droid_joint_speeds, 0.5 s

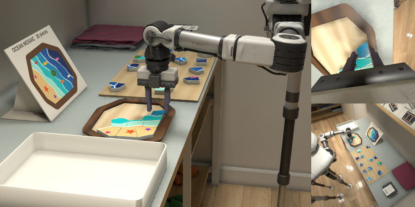R joints -72 93 86 112 86 93 74, 680 128 47, 0 0 -100, -91 41 0, 42. Torso joints 549. Base. Camera 939 1526 626, -16 -91 -37, -98 18 -2

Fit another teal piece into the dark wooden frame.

[0.13, 0.06, -0.07, 0.07, -0.09, 0.03, -0.38, 0.40, 0.000, 0.000, 0.000, 0.000]
